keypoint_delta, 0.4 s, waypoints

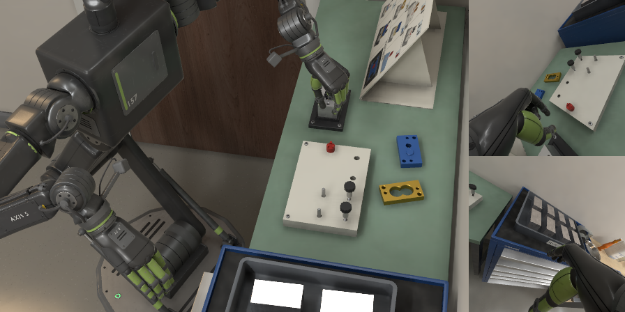R -278 1100 705, 0 100 0, 82 0 -57, 96, tips 15 -12 123, 21 106 124, 4 106 125, -13 107 122, -28 104 102. L 117 1184 1198, 3 100 -3, -74 4 67, 10, tips 15 -29 124, 15 -64 126, 7 -43 73, -10 -41 66, -21 -40 59. Base. Camera 1302, -7 74 66, 100 10 0

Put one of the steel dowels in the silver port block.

R500499500500501499500501499t500500500 L473512338497501506502501498t500500500i500501499m500500500r500500500l500501501 B500500500
